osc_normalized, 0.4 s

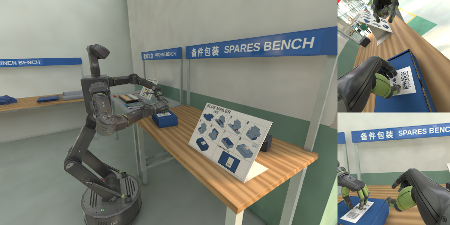R 472 -194 198, 48 72 -50, 80 -13 58, 16, tips 16 25 124, 15 68 126, 6 44 74, -10 40 66, -22 39 60. L 512 -13 105, 1 -5 -100, -23 97 -5, 26, tips 15 -26 124, 21 -67 125, 4 -67 126, -12 -68 122, -27 -70 110. Base. Camera 114 -1333 543, 31 90 -31, 94 -34 -3

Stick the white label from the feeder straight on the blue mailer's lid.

[-0.008, 0.002, 0.004, 0.000, 0.000, 0.000, 0.68, 0.000, 0.000, 0.000, 0.000, 0.000, 0.000, 0.000, 0.000, 0.000, 0.000, 0.000, 0.000, 0.000, 0.000, 0.000, -0.123, 0.000, -0.080, 0.000, 0.000, 0.000, 0.46, 0.000, 0.000, 0.000, 0.000, 0.000, 0.000, 0.000, 0.000, 0.000, 0.000, 0.000, 0.000, 0.000, 0.000, 0.000, 0.000, 0.000, 0.000]
